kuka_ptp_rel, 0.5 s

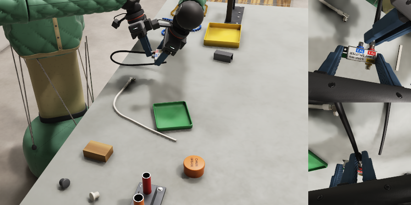R joints 104 0 -93 101 -98 74 -142, 616 350 96, 30 24 -92, -89 43 -17, 10. L joints -39 129 28 104 147 -82 90, 654 377 99, -45 -34 -83, -86 43 29, 62. Torso joints 507. Camera 1733 27 700, -78 23 -58, 31 95 -3

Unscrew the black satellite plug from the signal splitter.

R: PTP_REL {A1 9.71, A2 -7.99, A3 -9.98, A4 3.32, A5 -15.58, A6 9.35, A7 7.30}
R: GRIP(0.0)
L: PTP_REL {A1 -0.10, A2 0.15, A3 0.03, A4 -0.08, A5 0.06, A6 0.02, A7 0.05}
L: GRIP(52.6)
